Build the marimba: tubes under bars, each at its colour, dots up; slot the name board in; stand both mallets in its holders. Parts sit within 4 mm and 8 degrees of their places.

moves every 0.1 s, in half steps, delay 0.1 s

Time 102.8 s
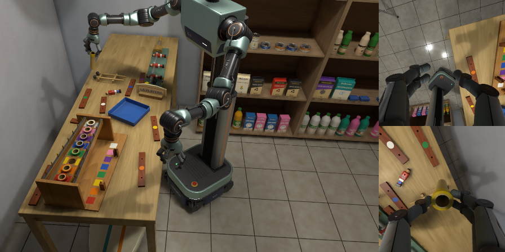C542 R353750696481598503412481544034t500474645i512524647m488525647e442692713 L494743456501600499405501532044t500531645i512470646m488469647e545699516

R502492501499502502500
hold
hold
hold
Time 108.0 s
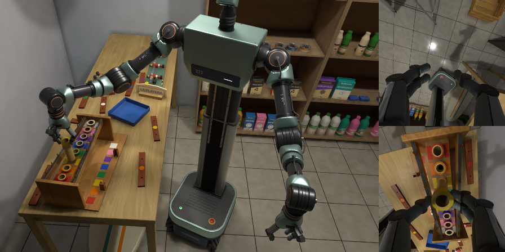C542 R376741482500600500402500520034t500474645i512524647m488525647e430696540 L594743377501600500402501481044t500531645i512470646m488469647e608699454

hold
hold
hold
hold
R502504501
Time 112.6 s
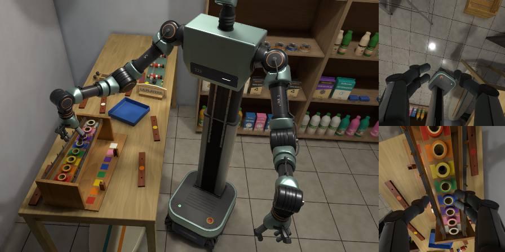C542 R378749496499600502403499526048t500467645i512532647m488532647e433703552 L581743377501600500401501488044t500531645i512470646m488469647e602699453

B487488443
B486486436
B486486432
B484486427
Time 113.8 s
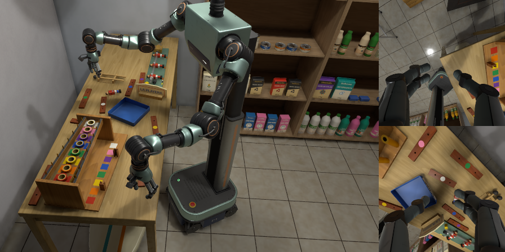C542 R374749641501600501439499579048t500467645i512532647m488532647e450703650 L464742424501600499413501550044t500531645i512470646m488469647e528699471

B488489444
B489490450
B491492461
B494493470
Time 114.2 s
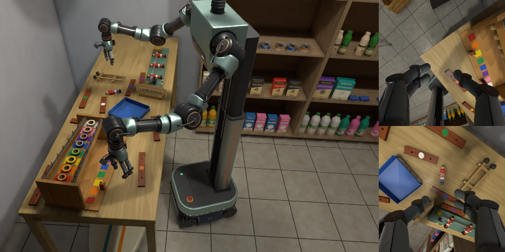C542 R388749676501600501452499588048t500467645i512532647m488532647e466703674 L441742447501600499423501564044t500531645i512470646m488469647e511699484

B496495479
B498498489
B501496494
B507486489
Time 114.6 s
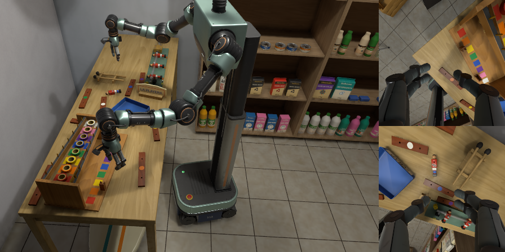C542 R394749687501600501457499590048t500467645i512532647m488532647e473703682 L434742455501600499426501568044t500531645i512470646m488469647e505699489

B513472478
B517459468
B520451462
B522446457
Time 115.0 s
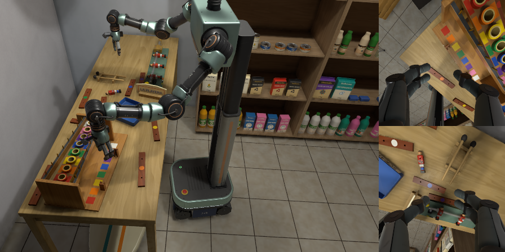C542 R393748708501600502464498593048t500467645i512532647m488532647e471702696 L416743474500600500432500573044t500531645i512470646m488469647e491699502

B522447458
B520451461
B516460467
B511473478
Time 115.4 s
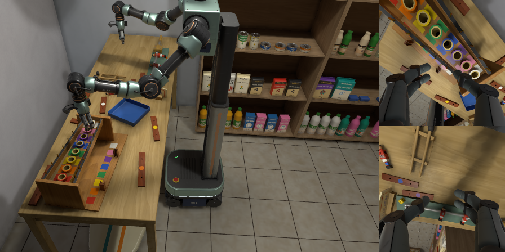C542 R394750751501600501476500597048t500467645i512532647m488532647e471703727 L388742516501600499441501581044t500531645i512470646m488469647e467699532

B505487488
hold
hold
hold
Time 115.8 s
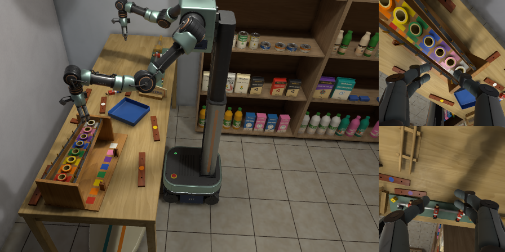C542 R397749760501600501479499598048t500467645i512532647m488532647e473703737 L383742525500600499444501583044t500531645i512470646m488469647e460699542

hold
hold
hold
hold
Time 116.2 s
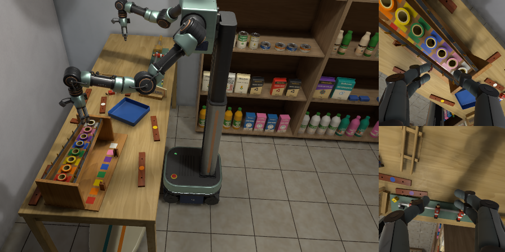C542 R397749759501600501479499598048t500467645i512532647m488532647e472703737 L383743524500600499444501583044t500531645i512470646m488469647e459699542

hold
hold
R506498494
R508510489
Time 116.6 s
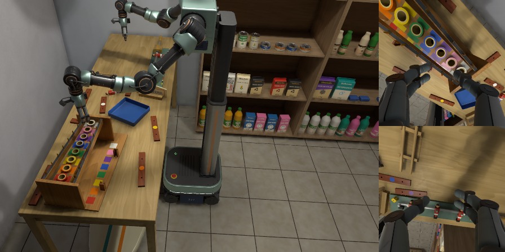C542 R397749759501600501479499598048t500467645i512532647m488532647e472703737 L383743524500600499444501583044t500531645i512470646m488469647e459699542

R514526478501502498500
R526546460500504496500
R537560443
R546572431501504498500
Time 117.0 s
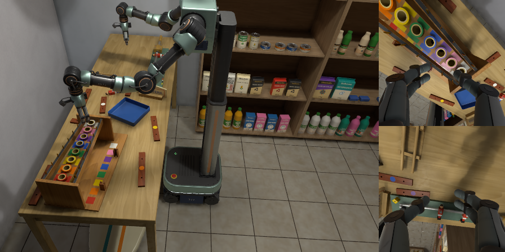C542 R400757752503600501481499598048t500467645i512532647m488532647e475707735 L383743525500600499444501583044t500531645i512470646m488469647e459699542

R549576429501506498500
R549576429500508500500
R549578429500510500500
R549578429499510502500
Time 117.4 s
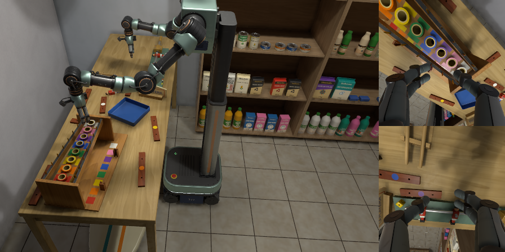C542 R411774737504600502486499599048t500467645i512532647m488532647e486718727 L383743524500600499444501583044t500531645i512470646m488469647e459699542

R552578428498510504500
R554574429498510504500
R552570432499512506500
R540562446499510506500
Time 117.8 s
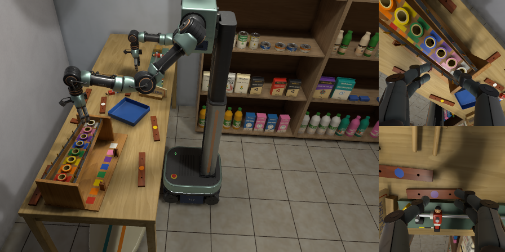C542 R421791721502600501493499600048t500467645i512532647m488532647e498726717 L383743524500600499444501583044t500531645i512470646m488469647e459699542

R530554461498508504500
R516542479
R507530495 L501498503
R502514501
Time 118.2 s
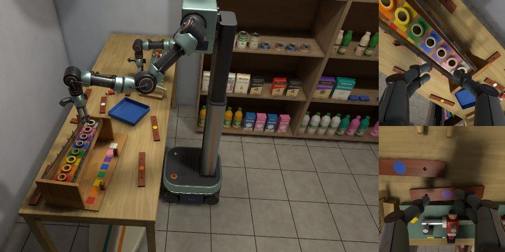C542 R426801714500600500498500600048t500467645i512532647m488532647e505729709 L383743524500600499444501583044t500531645i512470646m488469647e459699542

hold
hold
hold
hold
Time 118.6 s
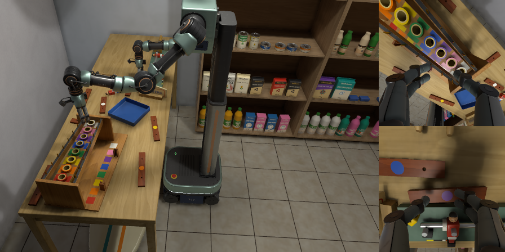C542 R426803714500600500498500600048t500467645i512532647m488532647e505729709 L383743524500600499444501583044t500531645i512470646m488469647e459699542

hold
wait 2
R501500503
R500500504
hold
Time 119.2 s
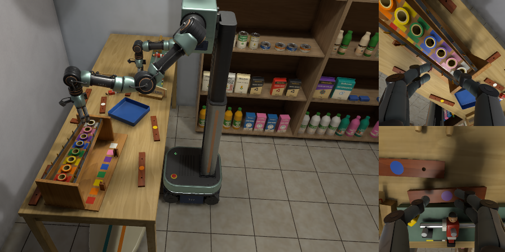C542 R426803714500600500498500600048t500467645i512532647m488532647e505729709 L383743524500600499444501583044t500531645i512470646m488469647e459699542

hold
hold
R504514502
R504528502
R502526501
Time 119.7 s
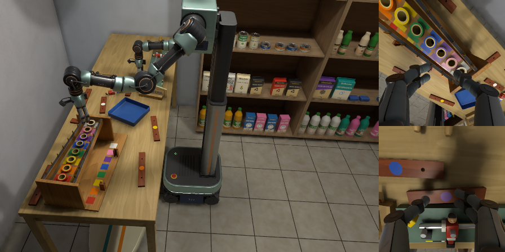C542 R426804715500600500498500600048t500467645i512532647m488532647e504729709 L383743524500600499444501583044t500531645i512470646m488469647e459699542

R502518501
R504510502
R504504500498500499500
hold
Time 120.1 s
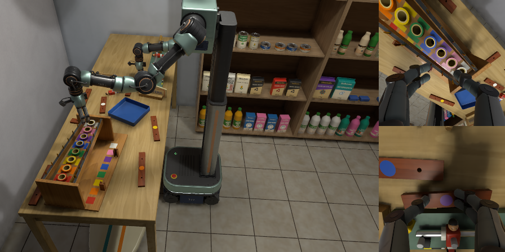C542 R426808715500600500498500600047t500467645i512532646m488532646e503728709 L383743524500600499444501583044t500531645i512470646m488469647e459699542

hold
R504504502
R502504513
R500502525
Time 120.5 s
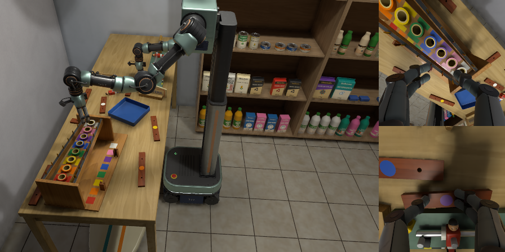C542 R426808715500600500498500600047t500467645i512532646m488532646e503728709 L383743524500600499444501583044t500531645i512470646m488469647e459699542

R498502538
R498502542i500502501
R497502548500500500500i500503501m500503501
R496502550i500502500
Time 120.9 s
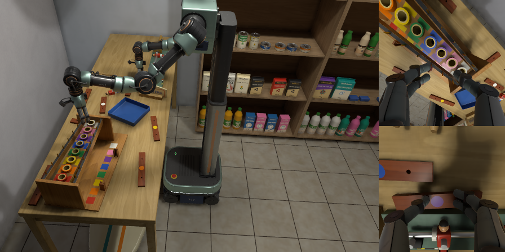C542 R425808720500600500498500600046t500467645i512530646m488530646e501727713 L383743524500600499444501583044t500531645i512470646m488469647e459699542

R496502550m500505501
R496502550i500500499
R496502550i500499500m500506501
R494502549
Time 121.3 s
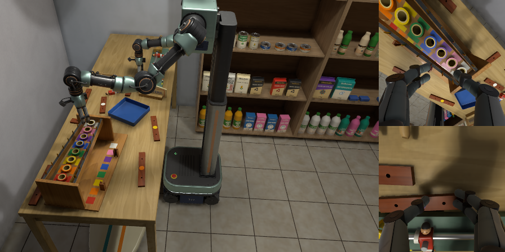C542 R424808731500600500498500600047t500467645i512532646m488529646e499725719 L383743524500600499444501583044t500531645i512470646m488469647e459699542

R491502547m500507501
R485502544t500501501m500501500
R474502527m500498500
R463500510
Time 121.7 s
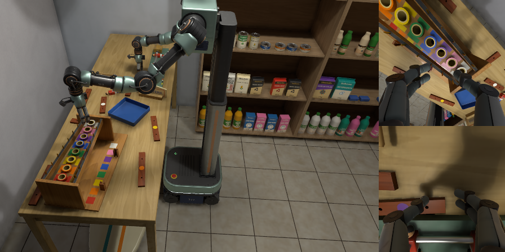C542 R422808740500600500498500600050t500466645i512532647m488535647e494722723 L383743524500600499444501583044t500531645i512470646m488469647e459699542

R465498502
R475498500
R488498498t500500499
hold
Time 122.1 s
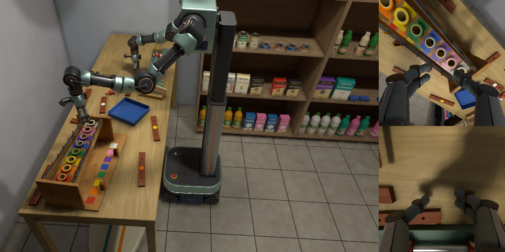C542 R414809742501600500498500600048t500467646i512532647m488533647e485719722 L383743524500600499444501583044t500531645i512470646m488469647e459699542

hold
hold
R502482501
R503466499500498500500
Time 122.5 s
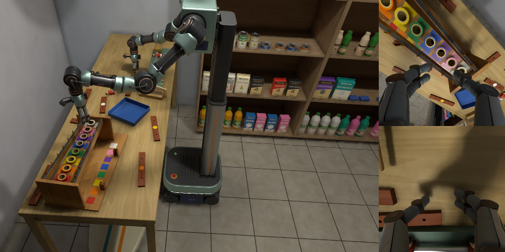C542 R414809742500600500498500600048t500467645i512532647m488533647e484719722 L383743524500600499444501583044t500531645i512470646m488469647e459699542

R504464500500488500500
R506474501500476500500
R505486503500458500500
R504492505500442500500
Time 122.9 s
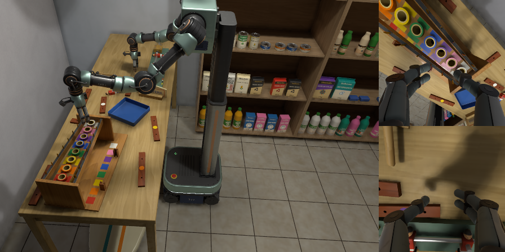C542 R414803742500600500489500599048t500467645i512532647m488533647e488720723 L383743524500600499444501583044t500531645i512470646m488469647e459699542

R504494505500432500500
R504492505500428500500
R505492503498428499500
R507494504498426499500
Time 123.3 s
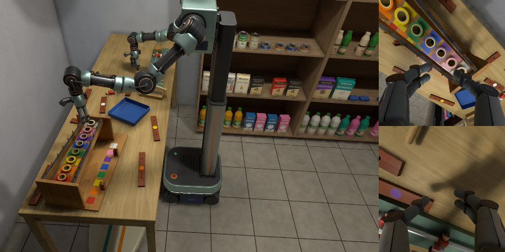C542 R414802743500600501444500583048t500467645i512532647m488533647e489720724 L383743524500600499444501583044t500531645i512470646m488469647e459699542

R507494504499426502500
R505494503499426502500
R504494505500430500500
R504494505500436500500
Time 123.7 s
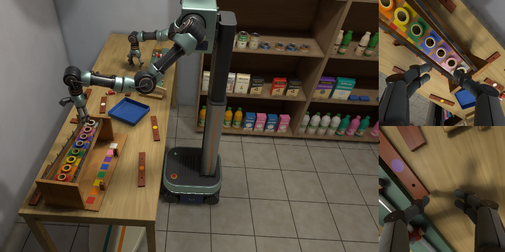C542 R415801744500600500409500541048t500467645i512532647m488533647e490720725 L383743524500600499444501583044t500531645i512470646m488469647e459699542

R503496504500448500500
R503502504500460500500
R503512504500476500500
R502520501
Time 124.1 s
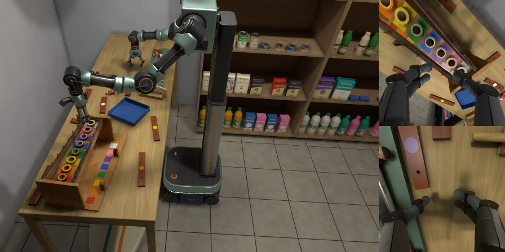C542 R416801744500600500400500502048t500467645i512532647m488533647e490720726 L383743524500600499444501583044t500531645i512470646m488469647e459699542

R501514498500498500500
hold
hold
hold
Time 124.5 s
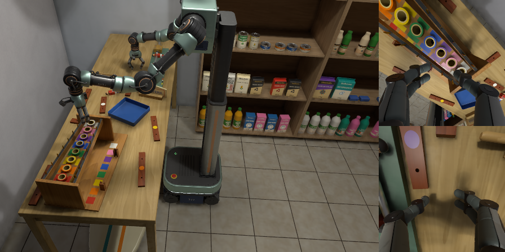C542 R415804744500600500400500498048t500467645i512532647m488533647e489720725 L383743524500600499444501583044t500531645i512470646m488469647e459699542

hold
hold
R506496494500512500500
R508492484500526500500
R513490471500544500500
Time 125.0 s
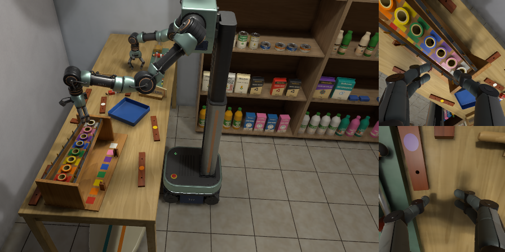C542 R416803744500600500400500504048t500467645i512532647m488533647e489720725 L383743524500600499444501583044t500531645i512470646m488469647e459699542

R516488461500558500500
R520490454501568498500
R519492451501572498500
R520494450500576500500
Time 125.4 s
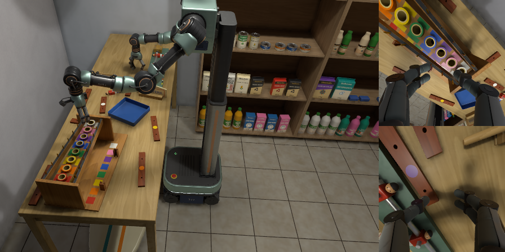C542 R419801735501600500411501546048t500467645i512532647m488533647e494723722 L383743524500600499444501583044t500531645i512470646m488469647e459699542

R521494452502576501500
R521494452500576500500
R517494455499572502500
R519494456499570502500
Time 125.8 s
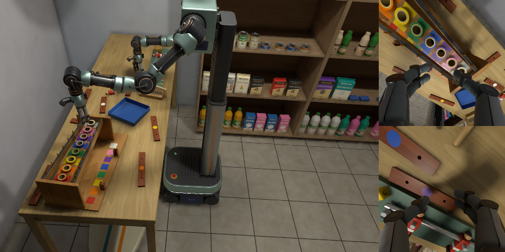C542 R423800724501600500450500587048t500467645i512532647m488533647e500726717 L383743524500600499444501583044t500531645i512470646m488469647e459699542

R518494462502564501500
R513496466500554500500
R510502476500540500500
R507514488500522500500
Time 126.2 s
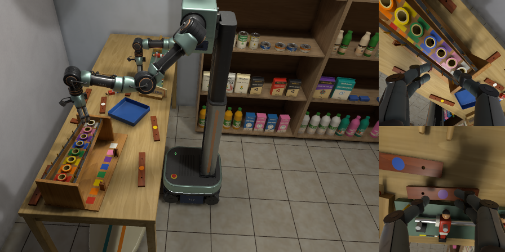C542 R426800716500600500492500600048t500467645i512532647m488533647e505728711 L383743524500600499444501583044t500531645i512470646m488469647e459699542

R502522496499508502500
R500514500
R502504501500500500500
hold
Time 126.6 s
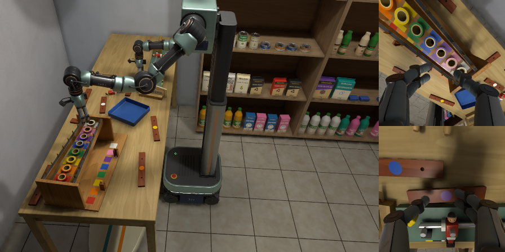C542 R426803715499600500499500600048t500467645i512532647m488533647e505729710 L383743524500600499444501583044t500531645i512470646m488469647e459699542

hold
hold
R503512499
R503526499
R502526501
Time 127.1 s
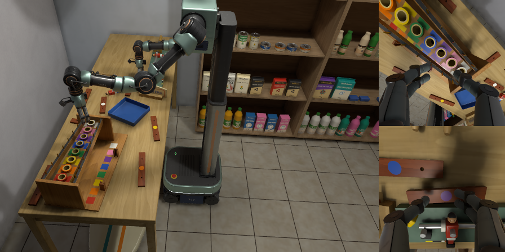C542 R427805715500600500499500600048t500467645i512532647m488533647e505729709 L383743524500600499444501583044t500531645i512470646m488469647e459699542

R502518501
hold
R503504499
Rm500499500
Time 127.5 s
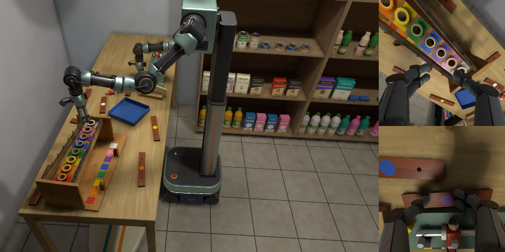C542 R426808715500600501499499600048t500467645i512532647m488533647e503729709 L383743524500600499444501583044t500531645i512470646m488469647e459699542

Ri500501500
R503504504
R501504512
R500502525
R497502539t500500501
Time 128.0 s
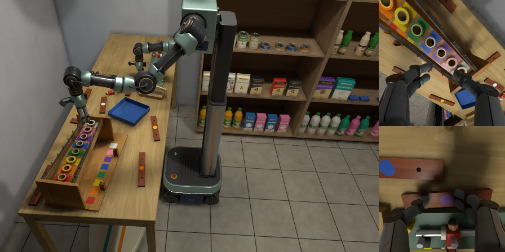C542 R426808715500600501499499600047t500467645i512531646m488531646e503728709 L383743524500600499444501583044t500531645i512470646m488469647e459699542

R496502546
R494502549m500502501
R495504552t500502500
R495504552t500503500m500502501
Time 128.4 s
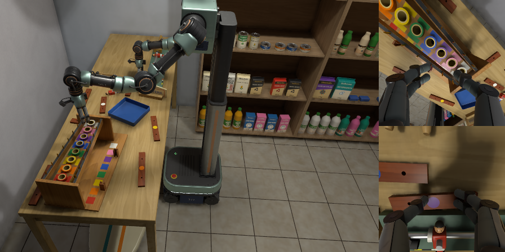C542 R425808724500600500499500600050t500465646i512532646m488530646e501727715 L383743524500600499444501583044t500531645i512470646m488469647e459699542

R495502552m500504501
R492502553t500504500
R489504551t500503499m500505501
R482504542t500503499
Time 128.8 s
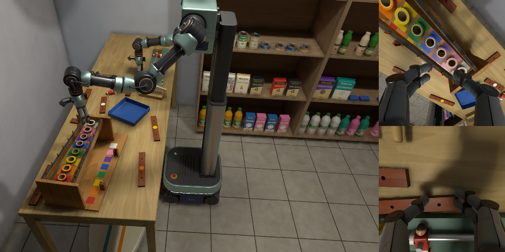C542 R423808734500600500499500600048t500466646i512532647m488530646e497724720 L383743524500600499444501583044t500531645i512470646m488469647e459699542

R476502532t500502499m500500499
R465498515t500499500m500499499
R460498503
R465498497m500499500
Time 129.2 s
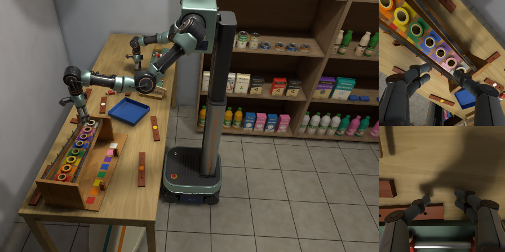C542 R417809741500600500499500600047t500469645i512532647m488533647e489721722 L383743525500600499444501583044t500531645i512470646m488469647e459699542

R476500498
R488500501
hold
hold
